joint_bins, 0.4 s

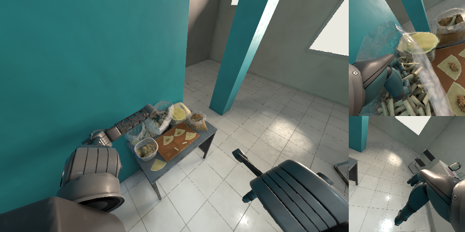R joints 101 14 -83 108 66 -98 91, 454 70 485, 0 0 -100, 100 0 0, 96, tips 15 -12 123, 21 106 124, 4 106 125, -13 107 122. L joints -32 45 40 86 39 -52 25, 315 754 140, 0 -1 -100, -64 -76 1, 0, tips 17 -35 106, 19 -57 107, 6 -44 69, -10 -40 62. Torso joints 301. Base. Camera 188 77 868, 25 67 -70, 94 -34 0

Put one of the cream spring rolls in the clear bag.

128 128 128 128 128 128 128 255 128 128 128 128 128 128 128 128 128 128 128 128 128 128 128 128 128 128 128 15 128 132 130 127 122 129 128 129 131 128 128 131 128 128 128 128
